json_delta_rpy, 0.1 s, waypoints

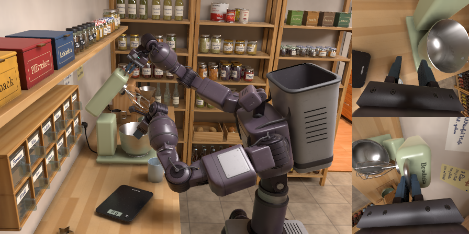R 760 -252 490, 59 -2 -81, 81 0 59, 10. L 693 -77 223, 52 -32 -79, -35 -93 14, 40. Camera 573 1334 838, -3 -94 -35, -100 2 4

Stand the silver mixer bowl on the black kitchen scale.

{"right": {"position": {"x": 19.4, "y": 0.4, "z": 13.1}, "rotation": {"roll": -0.1, "pitch": -1.0, "yaw": 0.2}, "grip": 0.00}, "left": {"position": {"x": 34.1, "y": -72.3, "z": -24.4}, "rotation": {"roll": 1.6, "pitch": 2.2, "yaw": 2.1}}}
